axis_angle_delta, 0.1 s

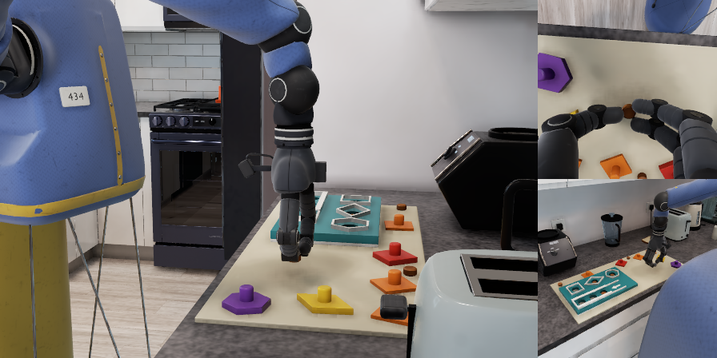R 730 -187 43, 1 0 -100, -31 95 -1, 10, tips 0 -17 158, 15 16 160, -15 16 160. Camera 1177 -1112 370, -46 87 -19, 88 47 0

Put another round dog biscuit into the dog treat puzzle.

position: -1.9 5.0 1.8; rotation: -0.45 0.89 0.11 0.2; gripper: 0.6; thumb: 0.0 0.2 -0.1; index: 0.0 -0.1 -0.1; middle: 0.0 -0.2 0.0
